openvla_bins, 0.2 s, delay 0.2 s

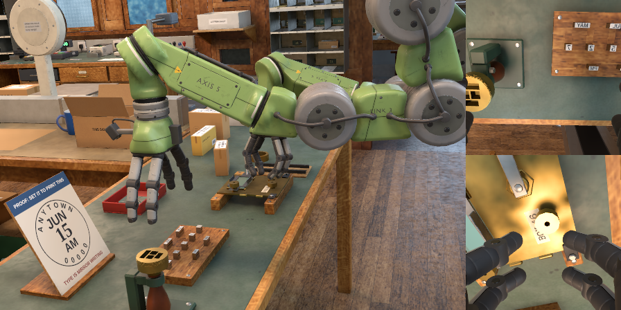R 83 43 1340, -6 99 12, 81 12 -57, 34, tips 19 -25 147, 18 25 147, -18 25 146, -18 -25 147. L -125 77 944, 7 95 30, 33 -31 89, 126, tips 18 74 147, 18 -74 147, -18 -74 147, -18 74 147. Base. Camera 535, -7 -95 -30

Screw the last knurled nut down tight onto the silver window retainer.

129 128 128 128 125 128 71 128 128 128 128 128 128 128 128 128 128 128 128 128 128 128 128 128 128 255 128 128 128 128 128 128 128 128 128 128 128 128 128 128 128
